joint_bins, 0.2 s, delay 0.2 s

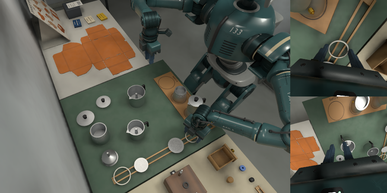R joints 90 39 -75 113 -84 104 -105, 399 -132 1024, 0 0 -100, 0 100 0, 26. L joints 83 56 -112 119 72 -68 82, 361 227 800, 0 0 -100, -25 97 0, 64. Torso joints 382. Base. Camera 750 447 1674, -28 -50 -82, -87 49 0

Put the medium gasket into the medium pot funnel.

128 128 128 128 128 128 128 61 139 132 134 136 140 117 127 132 129 128 128 128
